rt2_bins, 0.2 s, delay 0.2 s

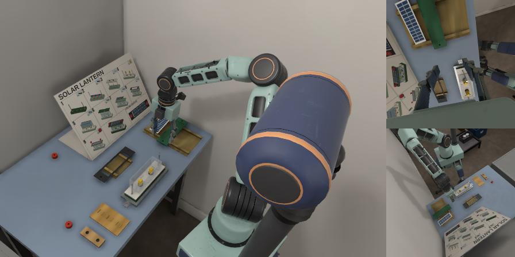R 482 -132 139, 1 -1 -100, -97 -23 0, 71. Base. Camera -91 490 1025, 41 -59 -70, -72 -68 15

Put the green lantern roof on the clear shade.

0 143 97 124 106 124 129 124 128 128 128
